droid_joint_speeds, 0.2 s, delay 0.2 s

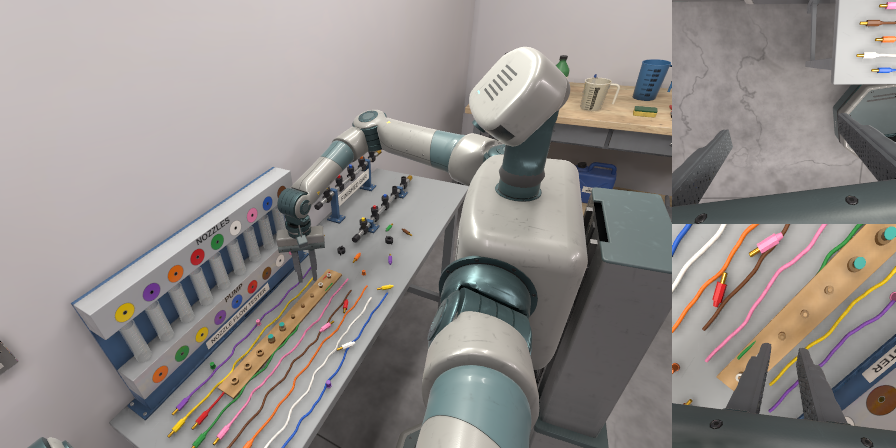R joints 90 30 -105 106 -94 76 139, 567 -118 87, 0 -1 -100, 89 46 0, 32. L joints 18 108 -22 111 105 -81 14, 397 603 261, 0 0 -100, 0 -100 0, 128. Torso joints 773. Base. Camera 75 613 876, 38 -73 -57, -91 -40 -9

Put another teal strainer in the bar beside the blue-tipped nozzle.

[-0.04, -0.52, 0.04, -0.44, 0.08, 0.01, -0.26, 0.78, 0.00, 0.00, 0.01, 0.00, 0.00, 0.00, 0.00, 0.00, -0.002, 0.000, 0.000, 0.00]
